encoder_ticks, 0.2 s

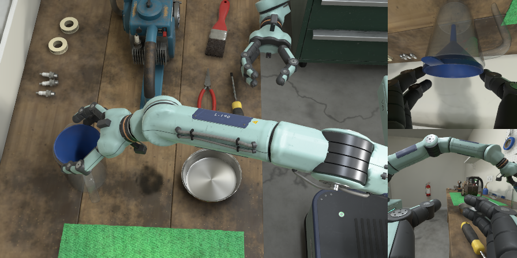R joints 40 45 14 110 -93 -97 147, 517 -164 777, 9 99 12, 100 -8 -3, 45, tips 0 -35 177, 15 33 178, -15 33 178. L joints -10 59 5 52 -47 29 -74, 964 75 818, 76 -16 -63, 15 99 -7, 104, tips 0 67 176, 15 -63 178, -15 -56 178. Torso joints 505. Camera 659 766 1999, 3 -53 -85, -100 -5 0
2504,2560,2208,3303,988,947,3721,45,0,-35,177,15,33,178,-15,33,178,1938,2716,2101,2645,1517,2373,1210,104,0,67,176,15,-63,178,-15,-56,178,505

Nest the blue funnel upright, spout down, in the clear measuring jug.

2504,2560,2208,3303,988,946,3721,46,0,-35,177,15,34,179,-15,33,178,1935,2717,2097,2645,1516,2373,1215,89,0,66,176,15,-61,178,-15,-56,178,505
